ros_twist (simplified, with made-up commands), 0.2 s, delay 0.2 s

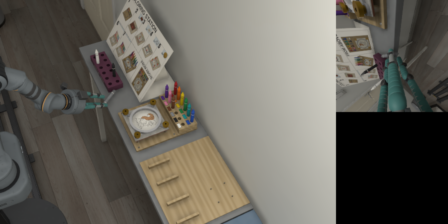R 528 192 873, 74 21 -63, -36 -67 -65, 30. Base. Camera 299 -895 2295, 27 53 -81, 91 -41 4

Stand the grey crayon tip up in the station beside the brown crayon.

twist: {linear: {x: 0.013, y: 0.007, z: -0.012}, angular: {x: 0.00, y: 0.00, z: 0.00}}
gripper: {position: 0.030}
cmd_vel: {linear: {x: 0.000, y: 0.000}, angular: {z: 0.00}}
